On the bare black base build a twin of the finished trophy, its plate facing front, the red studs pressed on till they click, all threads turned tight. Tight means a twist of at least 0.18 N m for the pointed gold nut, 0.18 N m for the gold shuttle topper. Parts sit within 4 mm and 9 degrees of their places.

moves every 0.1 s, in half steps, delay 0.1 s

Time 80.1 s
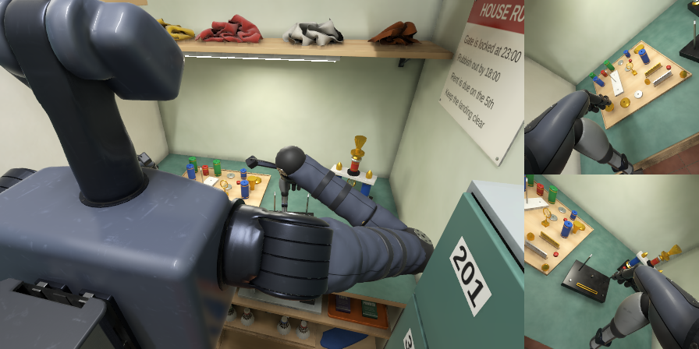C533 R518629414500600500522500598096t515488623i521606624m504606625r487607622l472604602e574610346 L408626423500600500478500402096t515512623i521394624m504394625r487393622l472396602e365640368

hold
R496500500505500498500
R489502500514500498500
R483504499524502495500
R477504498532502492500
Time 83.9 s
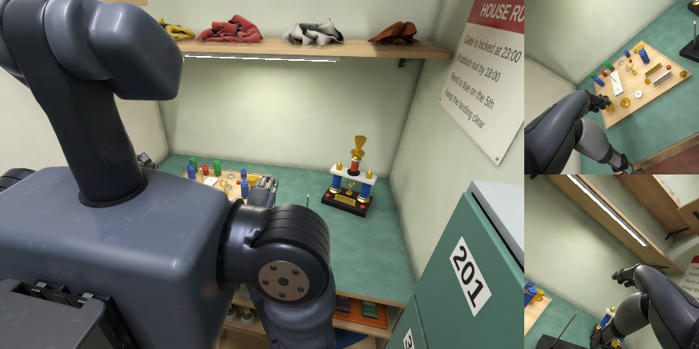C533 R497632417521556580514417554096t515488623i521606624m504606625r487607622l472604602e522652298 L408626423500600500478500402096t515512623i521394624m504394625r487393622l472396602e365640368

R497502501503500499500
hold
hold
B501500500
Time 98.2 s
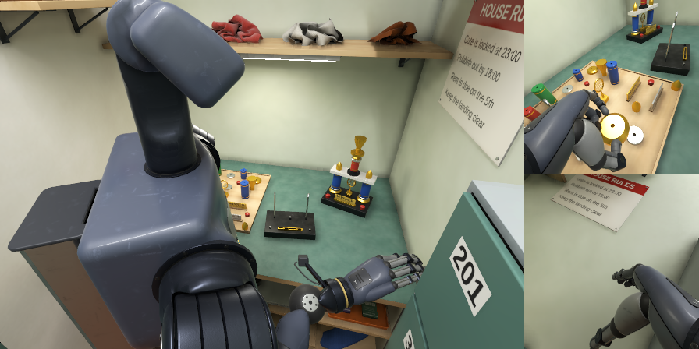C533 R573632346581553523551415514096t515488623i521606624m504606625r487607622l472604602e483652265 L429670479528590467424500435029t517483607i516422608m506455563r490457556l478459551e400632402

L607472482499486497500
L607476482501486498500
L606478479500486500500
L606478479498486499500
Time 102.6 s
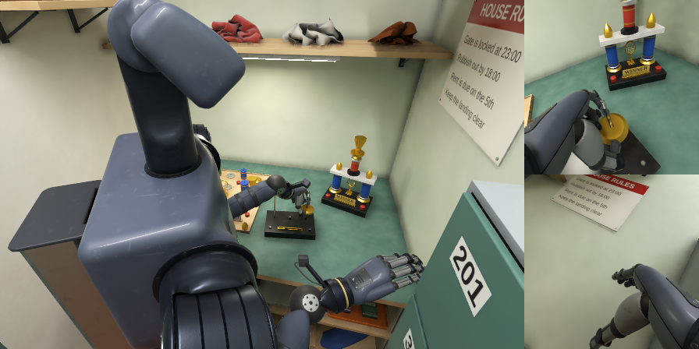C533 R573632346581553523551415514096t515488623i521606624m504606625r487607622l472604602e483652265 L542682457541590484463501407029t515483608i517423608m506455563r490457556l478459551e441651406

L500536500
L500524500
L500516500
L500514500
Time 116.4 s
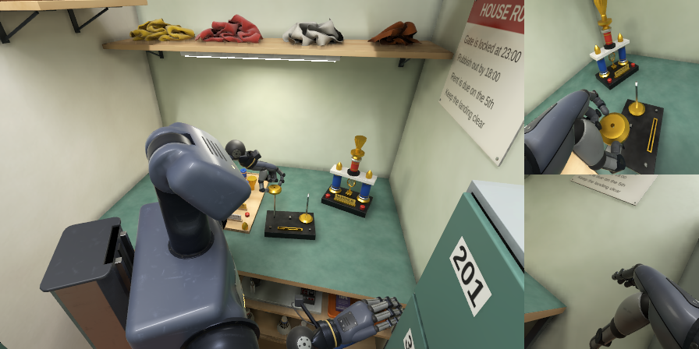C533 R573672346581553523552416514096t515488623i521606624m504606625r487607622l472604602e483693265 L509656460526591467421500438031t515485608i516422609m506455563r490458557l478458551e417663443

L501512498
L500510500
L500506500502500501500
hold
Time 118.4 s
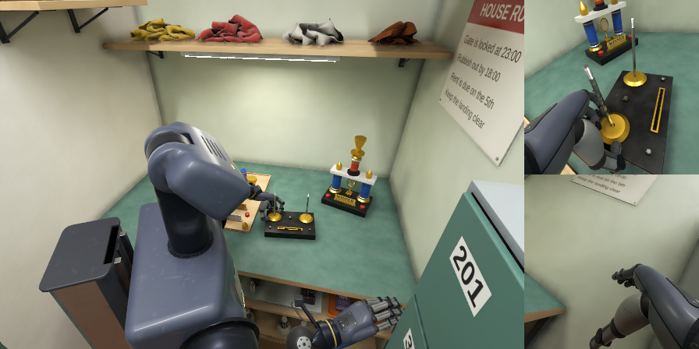C533 R573672346581553523551415514096t515488623i521606624m504606625r487607622l472604602e483693264 L509691460526591468421501438031t516485608i516422609m506455563r490458556l478458551e411673424

Lt501494499i501506499r500499499
Lt500498500i500502500r500500499
Lt500501501i500499501r500501500
Lt499502504i499498504r500500501
Lt499503505i499496506
Lt499504506i500497507
Lt498505507i500495507m500501505r500501504l501502503
L501504498t498506505i500494505m500500506l500501503
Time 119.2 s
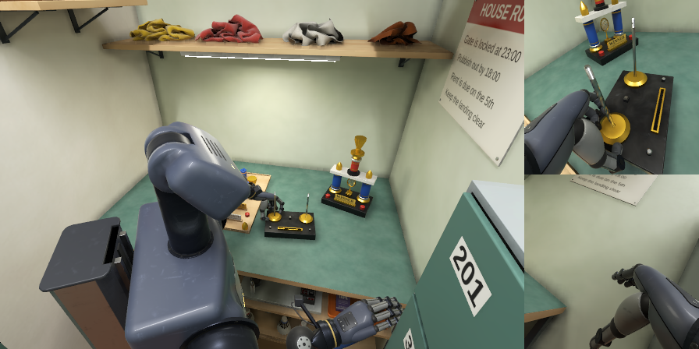C533 R573672346581553523551415514096t515488623i521606624m504606625r487607622l472604602e483693264 L509691460526591468421501438033t515486614i515420616m506455564r490458557l478458551e411673425

Lt498507503i500493503m500500506l500501504
Lt498509502i500493502m500500506r500500502
Lt498509501i500493501r500500502
Lt498510501i499492501r500500502l500500502
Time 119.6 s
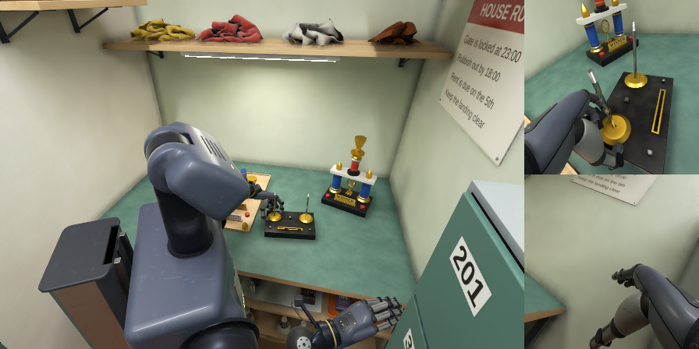C533 R573672346581553523551415514096t515488623i521606624m504606625r487607622l472604602e483693264 L509690461526591468421501438034t514486617i515417619m506456572r490459561l478460556e411673425

L502510496t499511500m500500501r500500502
L499508497t499511500i499492500r500500502
L499506497t500510500r500500502l501500501
L500502500i500492499
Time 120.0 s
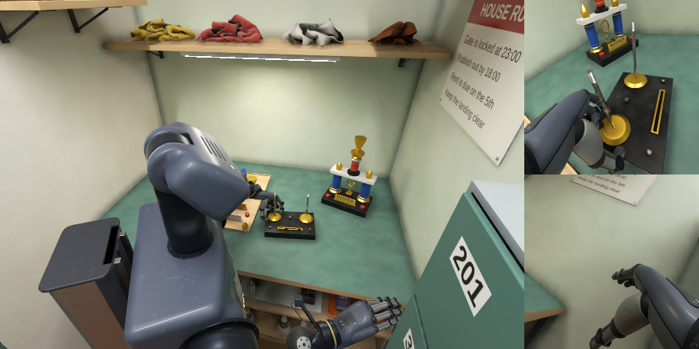C533 R573672346581553523551415514096t515488623i521606624m504606625r487607622l472604602e483693264 L509690460526591468421501438043t514493617i515415619m506456574r490459564l478460557e411673425

L499494502t500503499r500501501
L495476502t500500499r500501501l500501501
L483458503t500496500i500503499
L453460507498496499500t501495501i500506500
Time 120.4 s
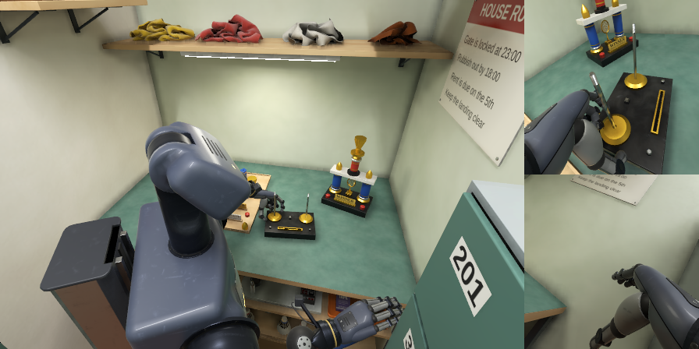C533 R574672346581554523552416514096t515488623i521606624m504606625r487607622l472604602e483693264 L508686461526591468421500438049t514496616i515408619m506456574r490460566l478460559e410671426

L423472511498494499500l501500501
L407484513498494499500
L402490513500494500500
L401496515500494500500
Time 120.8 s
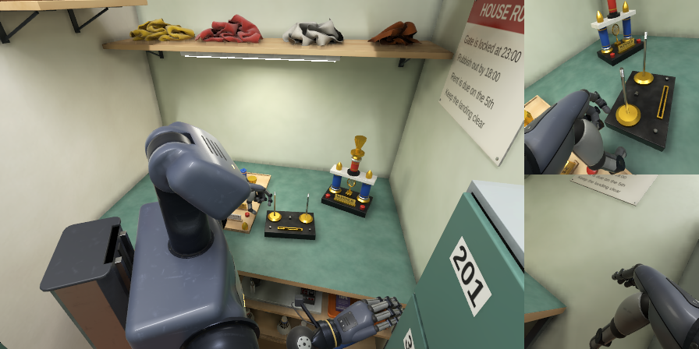C533 R573672346581553523551415514096t515488623i521606624m504606625r487607622l472604602e483693264 L491681463528591468424500435042t515492617i515414619m506456574r490460566l479461560e401669416

L400496517498494499500
L399496516498494499500
L399496514497494501500
L401496515499494502500
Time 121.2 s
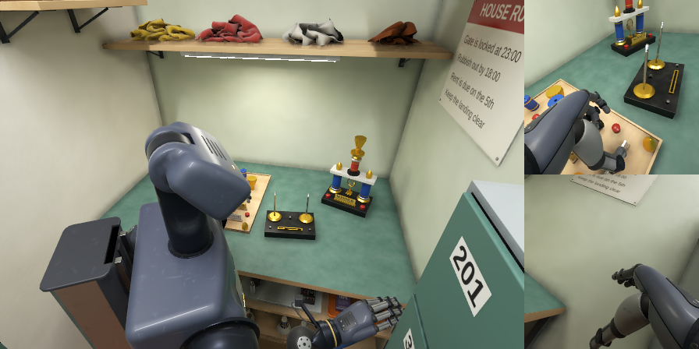C533 R573672346581553523551415514096t515488623i521606624m504606625r487607622l472604602e483693264 L470680466530590469427501431042t516492617i515414619m506456574r490460566l479461560e394665404

L401496515500494500500
L400496517498494499500e486490472
L400498517498494499500e504508482
L408506516500494500500e508512486
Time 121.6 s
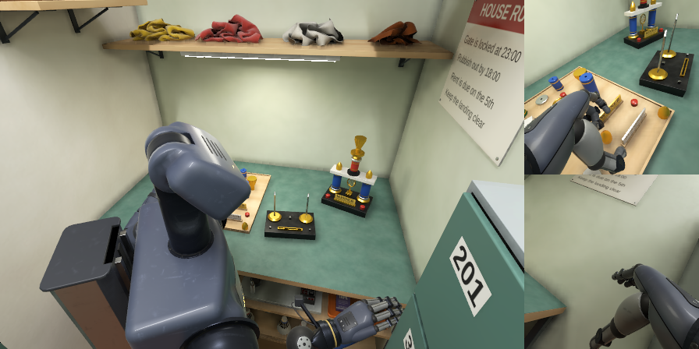C533 R573672346581553523551415514096t515488623i521606624m504606625r487607622l472604602e483693264 L448679470532590470431500428042t516492617i515414619m506456574r490460566l479461560e391664398

L420516512499496502500e501502487
L447528507499498502500e498500490
L475532502
L493524501
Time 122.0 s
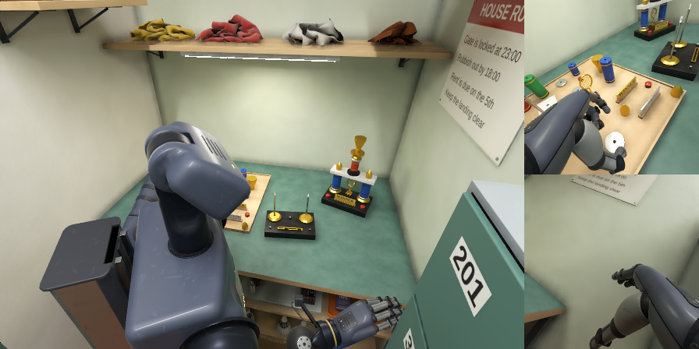C533 R573672346581553523551415514096t515488623i521606624m504606625r487607622l472604602e483693264 L433683472533590471433500426042t515492617i515414619m506456574r490460566l479461560e392665395

L499512502
hold
L500502500
hold
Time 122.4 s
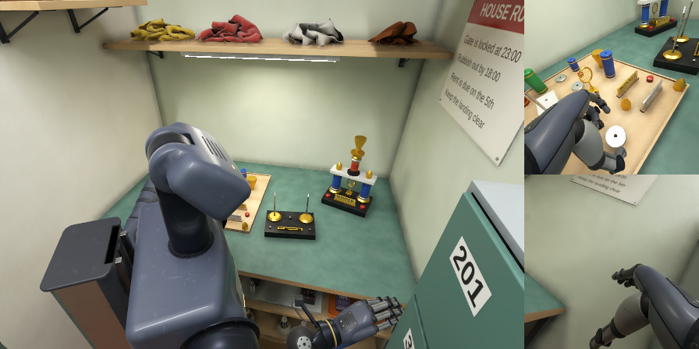C533 R573672346581553523551415514096t515488623i521606624m504606625r487607622l472604602e483693265 L433686472532590471433500426042t515492617i515414619m506456574r490460566l479461560e392665395

hold
L500520500t500498497i500504494
L500538500t500495492i500505492
L500542500t500495493i500505493
L502536501500498500500t500498499i500501500
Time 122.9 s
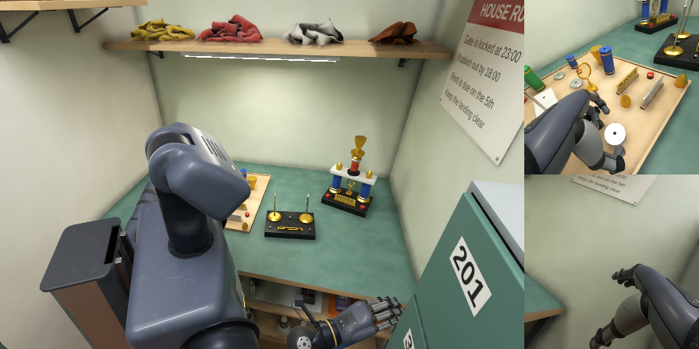C533 R573672346581553523551415514096t515488623i521606624m504606625r487607622l472604602e483693265 L433691472532590471433500426035t515488611i515419612m506456574r490460566l479461560e394667394

L501530498t500496500i501504499m500500499r500500499l500500499
L501522498t500499500i500501499m500500501r501500500l500501500
L500512500t500496499i500504498m500500499r500500499l500500499
Lt500494499i500505499m500500497r500500497l500500497
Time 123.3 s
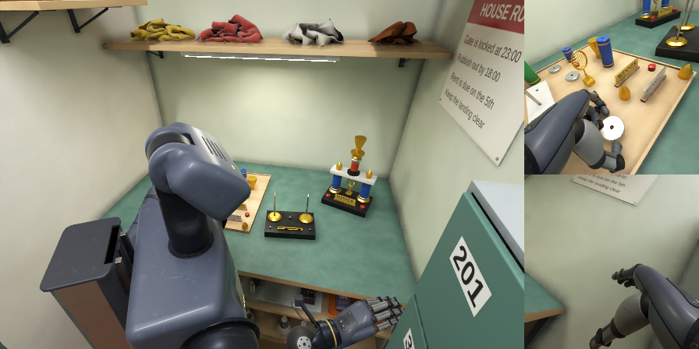C533 R573672346581553523552415514096t515488623i521606624m504606625r487607622l472604602e483693265 L433697472532590471433500425030t515485610i516422610m506456574r490460566l479461559e395669393

Lt500494499i501506499l501500497
Lm500500497r500500497l501499497
Lt500505498i499494499m500500503r500500502l500500502
Lt500506500i501502498r500500504l500500504
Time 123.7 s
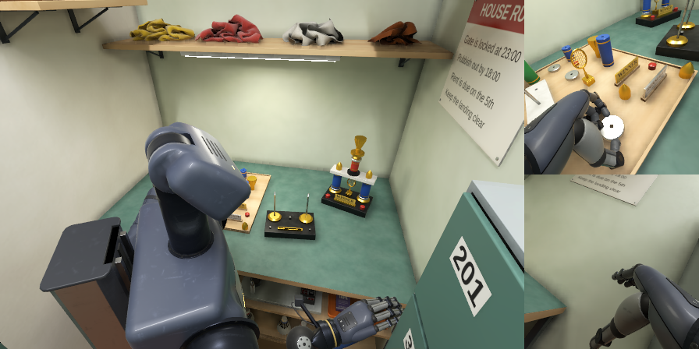C533 R573672346581553523551415514096t515488623i521606624m504606625r487607622l472604602e483693265 L433697472532590471433500425024t515480610i516426609m506456570r490460562l479460556e395669393

Lt500502500i501507497m500500502r500500502l500500502
Lt500496501i502511497m500500497r500499498l500500498
Lt501499497i500502500m500500501r500500501l500500501
Lt500502500
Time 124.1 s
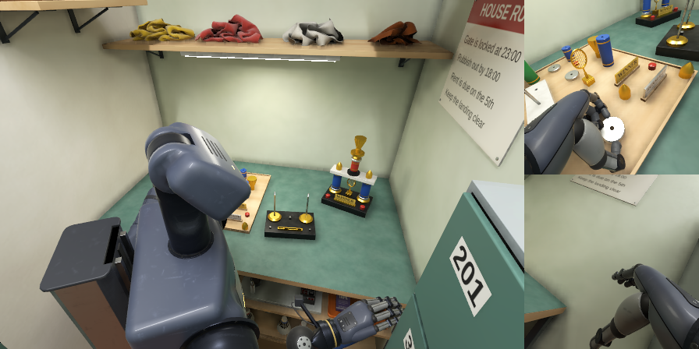C533 R573672346581553523551415514096t515488623i521606624m504606625r487607622l472604602e483693265 L433697472532590471433500425025t515484609i517431607m506456572r490459564l479461558e395669393

Lt500499500i500502500m500500501r500500501l500500501
Lt500496501i501505499m500500497r500500497l500500497
Lt500495499l501500497
Lm500500497r500500497
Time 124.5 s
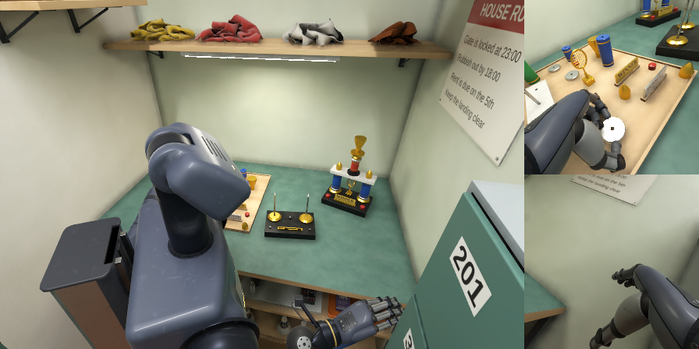C533 R573672346581553523551415514096t515488623i521606624m504606625r487607622l472604602e483693265 L433697472532590471433500425024t516483609i517432607m506456572r490460564l478461558e395669393

L500494500m500500497r500500497l501499498
L500484500t501493496i501508498m500500497l500500498
L500470500t501492496i501510497m500500497r500500497l500500498
L500460500m500500497r500500497l500500498
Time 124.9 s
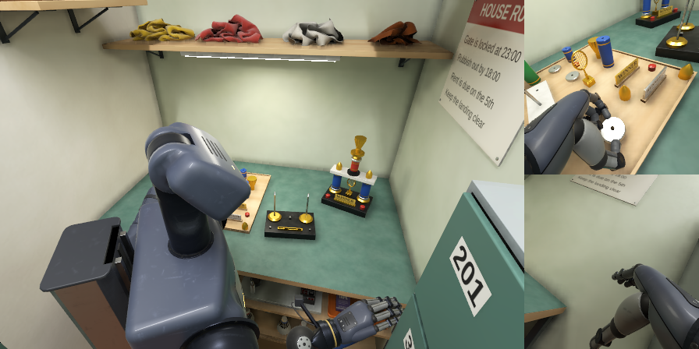C533 R573672346581553523551415514096t515488623i521606624m504606625r487607622l472604602e483693265 L433695472532590471434500425023t516481608i517431609m506456568r491460561l479460555e394668393

L500460500
L500466500m500500497r499499498l500499498
L500476500
L500488500
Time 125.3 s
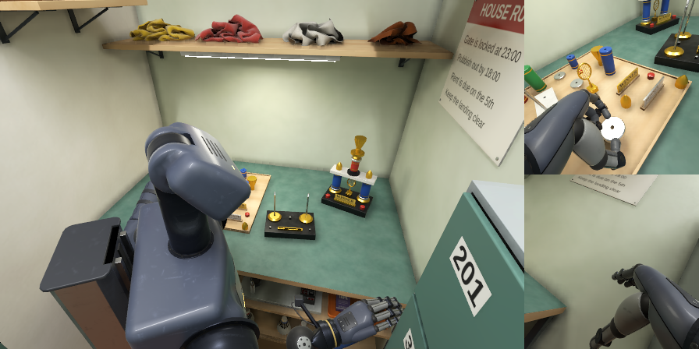C533 R573672346581553523551415514096t515488623i521606624m504606625r487607622l472604602e483693265 L433687472532590471434500425022t517481608i517430609m507456564r490459558l479460552e392665395

L500496500i502512495m500499499r500499499l500499499
L500498500
hold
Lt499494498r500499499
L502500501
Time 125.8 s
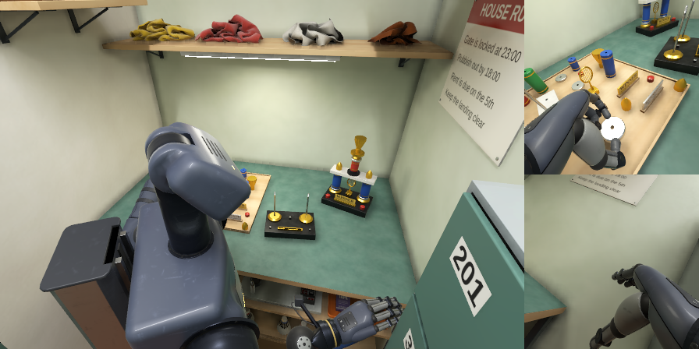C533 R573672346581553523551415514096t515488623i521606624m504606625r487607622l472604602e483693265 L433686472532590471433500425023t517481608i517430609m507455563r490458557l478458551e392665395

L523494503505504498500
L546488510511508496500
L570482514515512496500
L589476516520514496500
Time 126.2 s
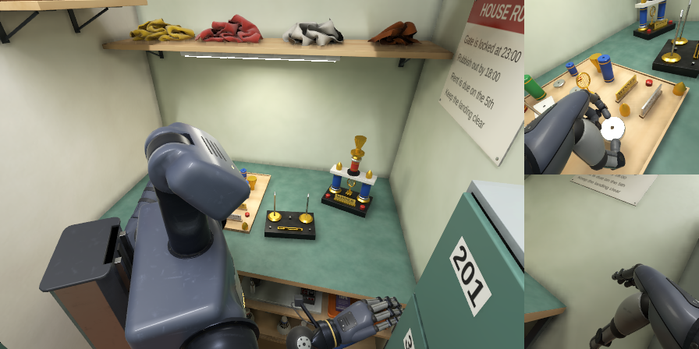C533 R573672346581553523551415514096t515488623i521606624m504606625r487607622l472604602e483693265 L439684474533591475431505428023t516481608i517431609m507455563r490458556l478458551e394667398

L600474516522516495500
L603472515520516496500
L603472511518518495500
L602472508515518496500i503512494r500499500
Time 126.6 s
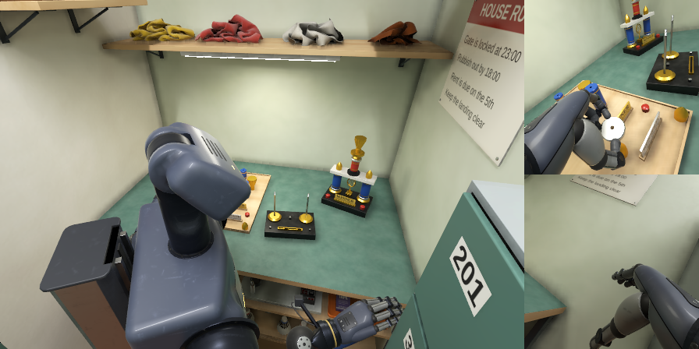C533 R573672346581553523551415514096t515488623i521606624m504606625r487607622l472604602e483693265 L461678478533593484423517439023t516481608i517431609m507455563r490458556l478458551e399671407

L601472504511518496500
L602470502508518497500
L602470497506518501500
L604470494504518500500e541492575
